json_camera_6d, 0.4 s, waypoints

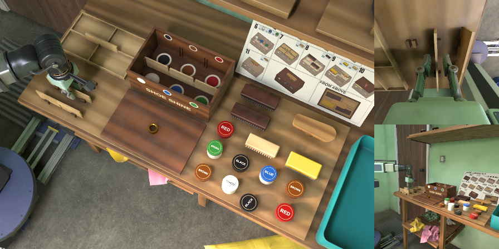R -349 -106 1316, 2 36 93, -46 83 -31, 26. Base. Camera 1236, -2 -36 -93
{"arm": {"position": [-0.349, -0.106, 1.316], "rotation": [0.890, 0.418, -0.183, -0.456, 0.834, -0.311], "gripper": 0.026}, "base": [0.000, 0.000, 0.000]}

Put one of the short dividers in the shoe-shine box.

{"arm": {"position": [-0.349, -0.106, 1.315], "rotation": [0.891, 0.416, -0.183, -0.453, 0.838, -0.303], "gripper": 0.000}, "base": [0.000, 0.000, 0.000]}
